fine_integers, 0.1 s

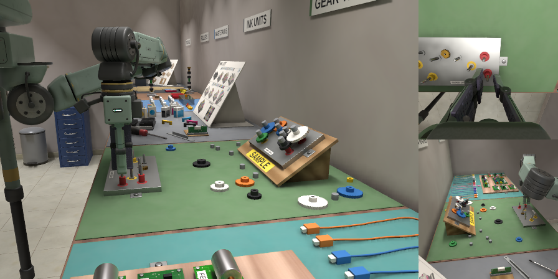R 470 -282 883, 0 0 -100, 0 -100 0, 21. Base. Camera 505 -1003 1102, 21 95 -23, 98 -21 0
46962,-28151,88307,31375,-56,-41,2142,0,0,0

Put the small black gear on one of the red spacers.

49901,-29241,90873,31381,-37,-33,2623,1,0,0
